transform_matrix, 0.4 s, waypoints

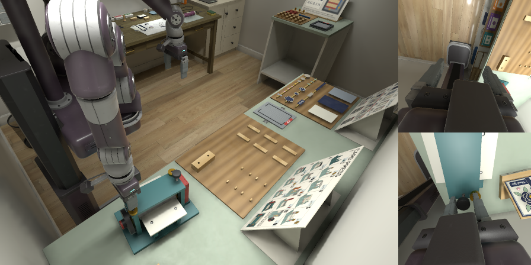R -57 -369 1025, 0 1 -100, -6 -100 -1, 39. L 412 -42 1148, 0 0 -100, 0 -100 0, 94. Base. Camera -198 -769 1679, 53 49 -69, 71 -70 5
right matrix: 0.998 -0.055 -0.001 -0.057 -0.055 -0.998 0.012 -0.369 -0.002 -0.012 -1.000 1.025; gripper: 0.039
left matrix: 1.000 0.000 -0.001 0.412 0.000 -1.000 0.002 -0.042 -0.001 -0.002 -1.000 1.148; gripper: 0.094
base: 0.000 0.000 0.000

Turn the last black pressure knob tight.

right matrix: 0.957 0.291 -0.007 -0.057 0.291 -0.957 0.010 -0.369 -0.004 -0.012 -1.000 1.026
